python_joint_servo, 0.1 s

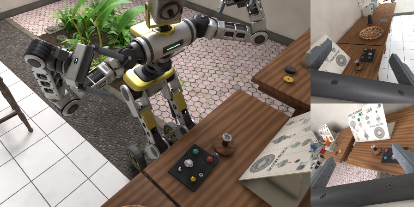R joints 31 76 41 97 -55 98 12, 313 -397 408, 62 71 -32, 58 -70 -42, 110. L joints 74 46 8 131 -72 89 3, 278 158 427, 48 -85 -19, -83 -38 -41, 110. Torso joints 313. Base. Camera 815 -620 835, -57 41 -71, 61 80 -2
right.servo_j([0.536, 1.325, 0.721, 1.697, -0.960, 1.718, 0.206])
right.gripper.move(0.110)
left.servo_j([1.294, 0.795, 0.140, 2.285, -1.256, 1.552, 0.046])
left.gripper.move(0.110)
torso.move(0.313)
base.move(0.000, 0.000, 0.000)

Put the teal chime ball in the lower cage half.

right.servo_j([0.582, 1.307, 0.587, 1.739, -1.053, 1.683, 0.253])
left.servo_j([1.291, 0.795, 0.142, 2.287, -1.256, 1.552, 0.046])
